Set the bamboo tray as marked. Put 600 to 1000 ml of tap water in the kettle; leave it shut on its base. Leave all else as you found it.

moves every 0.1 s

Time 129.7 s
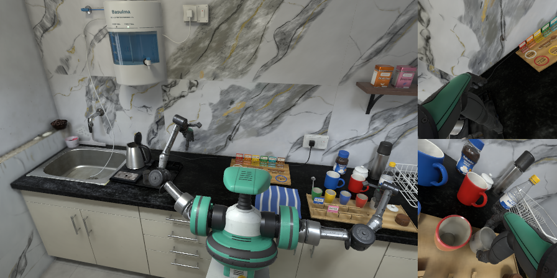C527 R740743523506599509553489584054t515511625i524578625m506582625r490540566l478539559e669724443 L472678581501600500480500402096t515512623i521394624m504394625r487393622l472396602e436700525

Ri500501500
Ri500499500m500498500
Rt500507499i500496499m500496499r500500498l501500498
Rt501511499i499493499m500494499r500500497
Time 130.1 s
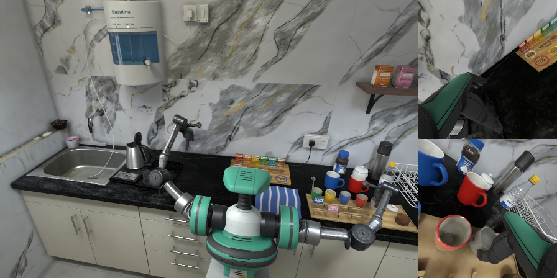C527 R740743523506599509553489584051t515512625i524578625m506580625r490540564l479539558e669724443 L472678581501600500480500402096t515512623i521394624m504394625r487393622l472396602e436700525

R500494500l501500497
R499485500t501512499i499492499m500495499r500500497
R499473501i499491499r500500497l500500498
R499465501l500500498
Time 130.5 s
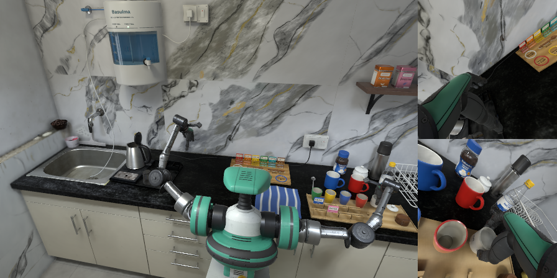C527 R740736524506599509553489584050t515513625i524577625m506578625r491540561l479539555e669723445 L472678581500600500480500402096t515512623i521394624m504394625r487393622l472396602e436700525

R497461502m500496500r500500497l500501498
R494461503
R487464507500499500500r500501497l500501498
R479469512500498500500
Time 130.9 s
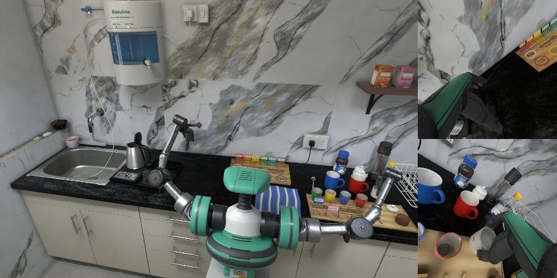C527 R737721525506599509552489585050t515512625i523577625m506578625r491541558l479541553e670720451 L472678581500600500480500402096t515512623i521394624m504394625r487393622l472396602e436700525

R468478518500498500500
R458487524500497500500r499501499l500501498
R452496527500496500500
R450501528500495501500
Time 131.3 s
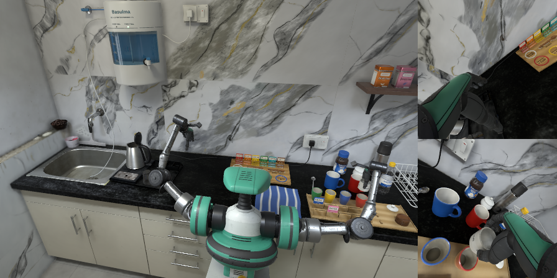C527 R720717535506599509548489587050t515512625i523577625m506578625r490542557l478542551e670720451 L472678581500600500480500402096t515512623i521394624m504394625r487393622l472396602e436700525

R449504528500496501500r500501499
R449505528500496501500
R449505528500496500500
R450504528500495500500
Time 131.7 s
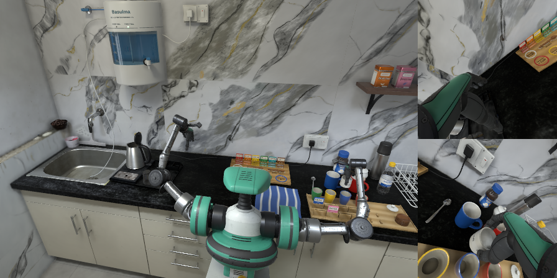C527 R700719546506599509544489589050t515512625i523577625m506578625r490542556l478542551e670721451 L472678581500600500480500402096t515512623i521394624m504394625r487393622l472396602e436700525

R450504528500495501500
R450503528500496501500
R450504528500496501500e500496517
R450503528501496500500e500493518
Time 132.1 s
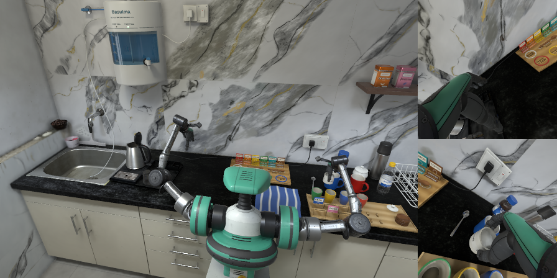C527 R680721558504599509538490592050t515512625i523577625m506578625r490542556l478542551e670720457 L472678581500600500480500402096t515512623i521394624m504394625r487393622l472396602e436700525

R449503528501496500500e499492520 Le499498498
R449505528500496500500
R450505528500496500500
R450504529500495501500
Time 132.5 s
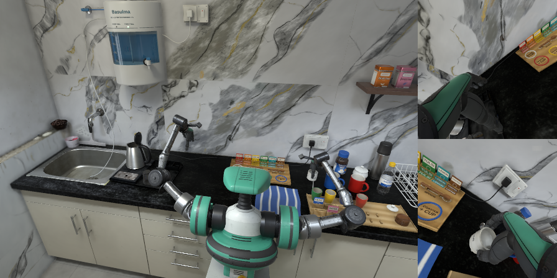C527 R660723569504599510533489594050t515512625i523577625m506578625r490542556l478542551e669717466 L472678581501600500480500402096t515512623i521394624m504394625r487393622l472396602e435700525

R450503528500495501500e495492530
R450503527500496500500
R450503528500496500500
R449504528500496500500
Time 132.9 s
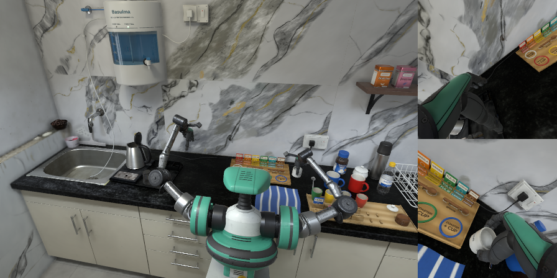C527 R640725581503599510527490596050t515512625i523577625m506578625r490542556l478542551e666714479 L472678581501600500480500402096t515512623i521394624m504394625r487393622l472396602e436700525

R450505528501496500500
R450504528501496500500
R450504528500496500500e480492535
R449504528500496500500e477492535
